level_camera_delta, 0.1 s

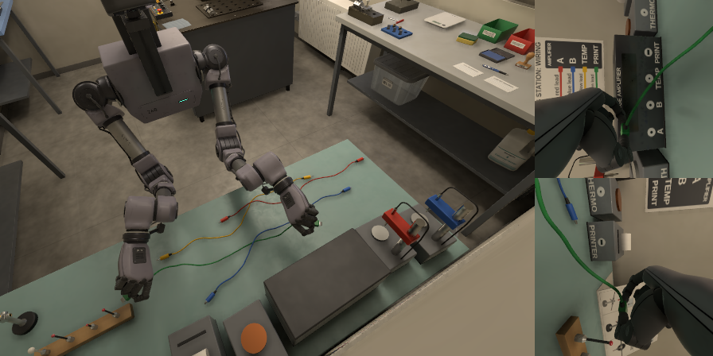R -394 696 175, -51 62 -59, 67 -15 -73, 5, tips 15 33 108, 22 60 109, 5 45 63, -12 43 55, -28 40 50. L 111 696 370, 78 61 -16, 8 15 99, 5, tips 15 -32 108, 22 -59 110, 5 -45 63, -12 -43 56, -28 -40 51. Base. Camera 815, -4 78 62, 100 5 0

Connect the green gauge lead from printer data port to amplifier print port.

R523506491500473499495t503519490i498481487m500500500r500499501l500499501 L486506484500520500495t504480489i499519487m500500500r500501500l500501501 B500500500
